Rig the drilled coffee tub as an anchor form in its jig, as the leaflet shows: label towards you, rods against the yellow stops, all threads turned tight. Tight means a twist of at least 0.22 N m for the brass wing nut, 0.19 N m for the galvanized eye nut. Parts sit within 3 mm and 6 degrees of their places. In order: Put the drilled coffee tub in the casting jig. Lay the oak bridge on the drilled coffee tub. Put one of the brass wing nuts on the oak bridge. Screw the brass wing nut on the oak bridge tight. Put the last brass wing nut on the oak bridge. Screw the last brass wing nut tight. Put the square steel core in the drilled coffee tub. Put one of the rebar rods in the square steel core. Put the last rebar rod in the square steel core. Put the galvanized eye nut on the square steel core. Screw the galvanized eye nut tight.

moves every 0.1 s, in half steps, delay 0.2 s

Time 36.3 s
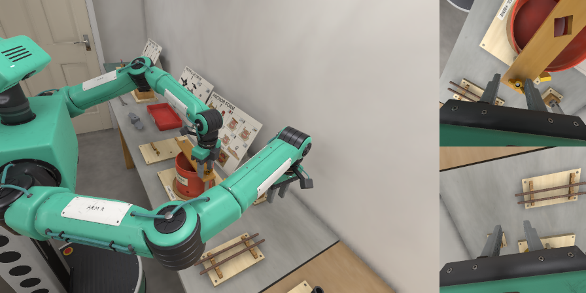C535 R558636374501600499412500452038e487597314 L502644407499600499559502581044e436578469

L463498475
L446498494
L449498520
L463498541
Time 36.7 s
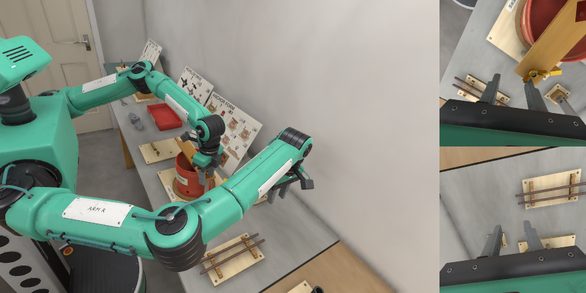C535 R558636373501600499412500452038e487596313 L499644400500600499559501581044e435576469

L486498548
L512500544
L533500527
L546500506
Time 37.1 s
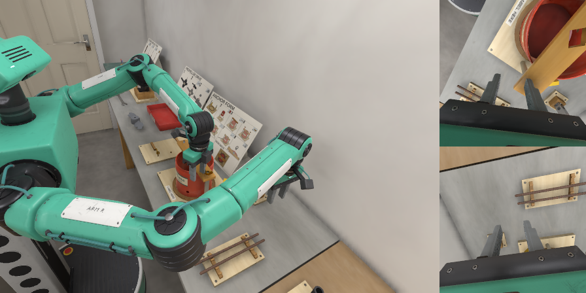C535 R558636373501600499412500452038e487596313 L494644407500600498559501581043e433574477

L547498480
L531500459
L508500454
L479498459
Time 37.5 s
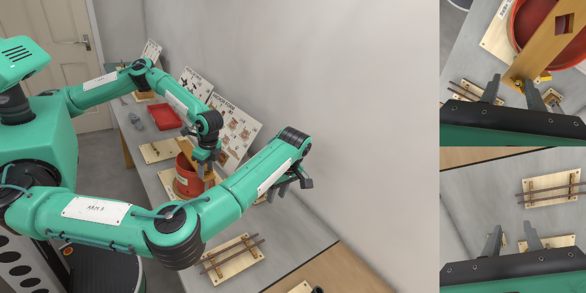C535 R558636374501600499412500452038e487597314 L503644406499600499559502581044e436579469

L459496479e494482500
L446498500
L451498524
L466498543
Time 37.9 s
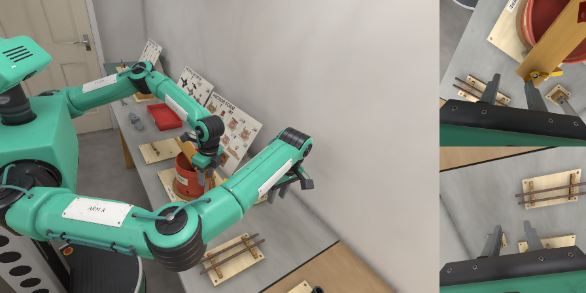C535 R558636373501600499412500452038e487596313 L500645400499600499559501581044e436577467

L492498550
L519500543
L535500521
L546500500
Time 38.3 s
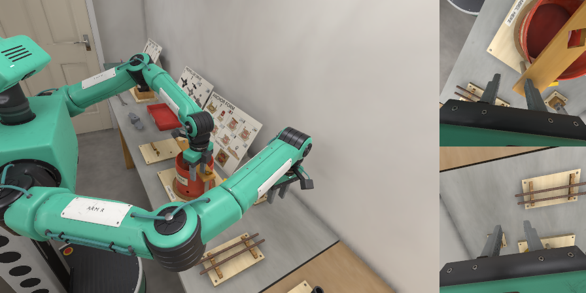C535 R558636373501600499412500452038e487596313 L494645407500600498559501581043e433574477

L543500473
L528500457
L502498454
L475498463
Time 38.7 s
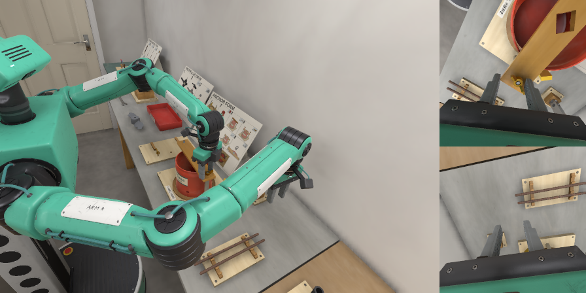C535 R558636374501600499412500452038e487596314 L503645406499600499559502581044e436578469

L455498484
L446498508
L453498528
L470498545
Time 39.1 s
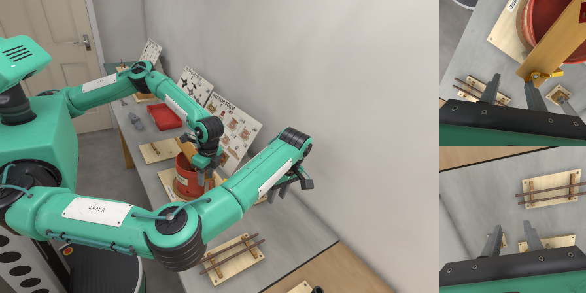C535 R558636373501600499412500452038e487596313 L498645400500600499559501581044e435576470

L496498548
L523500539
L539500517
L546500494
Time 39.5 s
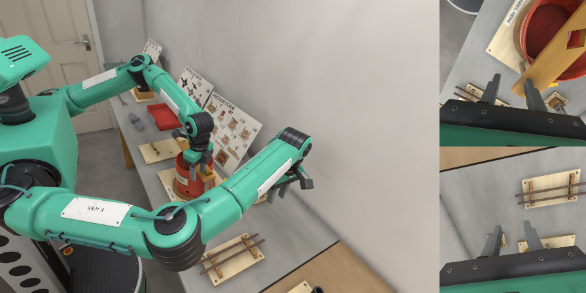C535 R558636373501600499412500452038e487596313 L494645407500600498559501581043e433574477

L536500487
L514502506
L497500520
L491498516500500498500
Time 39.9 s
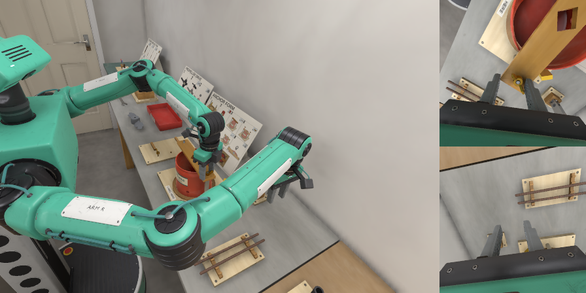C535 R558637373501600499412500452038e487596314 L503646407499600499559501581043e436579472

hold
hold
hold
hold
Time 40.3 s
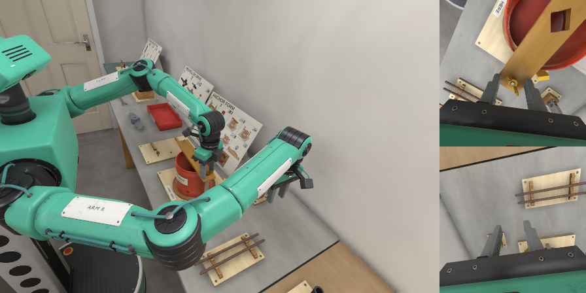C535 R558636374501600499412500452038e487596313 L502646410500600499559501581043e435578474

L498498502500524500469
L498498502500546500500e504512498
L496498502500556500500
L496498502500558500500
